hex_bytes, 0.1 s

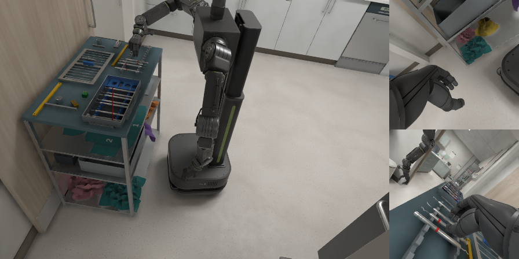R -249 890 1446, -5 93 -38, -12 -38 -92, 12, tips 13 27 104, 20 52 105, 5 52 105, -9 34 55, -18 33 50. L 122 1272 859, 25 97 3, 96 -26 13, 30, tips 13 -18 105, 18 -61 105, 3 -60 105, -10 -61 102, -23 -62 92. Base. Camera 1807, 8 72 69, 99 -11 0

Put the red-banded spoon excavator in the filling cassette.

8037F981A800800800D9C800800800800800800800800800800800800800800800800800800800800800A12800800800800800800800800800800800800800800800800800800
